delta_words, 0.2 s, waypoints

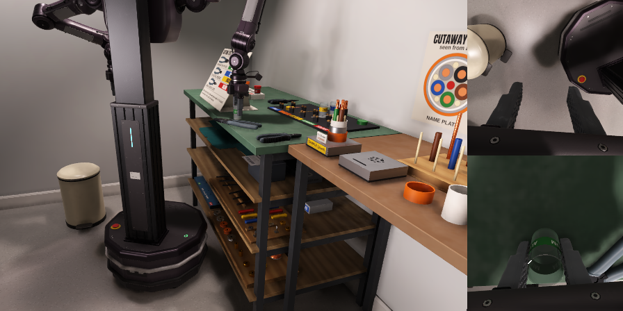R 23 305 1344, 0 100 0, 36 0 -93, 33. L -615 305 1727, 1 100 0, 76 -1 -65, 50. Base. Camera 1187, 1 35 94, 100 -2 0

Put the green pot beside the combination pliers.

R right 0 open 19 L right 0 B500500500
